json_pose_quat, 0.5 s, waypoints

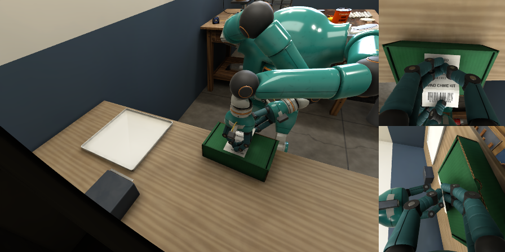R 471 -57 120, 58 -71 -40, -37 20 -91, 0, tips 0 -5 144, 12 5 146, -12 7 146. L 546 -65 96, -1 0 -100, -8 -100 0, 0, tips 0 5 144, 12 -4 146, -12 -3 146. Base. Camera 968 17 576, -63 -39 -67, -46 88 -8
{"right": {"position": [0.471, -0.057, 0.120], "rotation": [0.142, -0.345, 0.762, -0.530], "gripper": 0.000, "thumb": [0.000, -0.005, 0.144], "index": [0.012, 0.005, 0.146], "middle": [-0.012, 0.007, 0.146]}, "left": {"position": [0.546, -0.065, 0.096], "rotation": [0.001, -0.999, 0.038, 0.005], "gripper": 0.000, "thumb": [0.000, 0.005, 0.144], "index": [0.012, -0.004, 0.146], "middle": [-0.012, -0.003, 0.146]}, "base": [0.000, 0.000, 0.000]}

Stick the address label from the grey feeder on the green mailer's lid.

{"right": {"thumb": [0.000, 0.021, 0.127], "index": [0.012, -0.019, 0.132], "middle": [-0.012, -0.018, 0.131]}, "left": {"position": [0.546, -0.066, 0.078], "rotation": [0.001, -0.999, 0.038, 0.004], "thumb": [0.000, -0.012, 0.134], "index": [0.012, 0.009, 0.139], "middle": [-0.012, 0.010, 0.139]}}
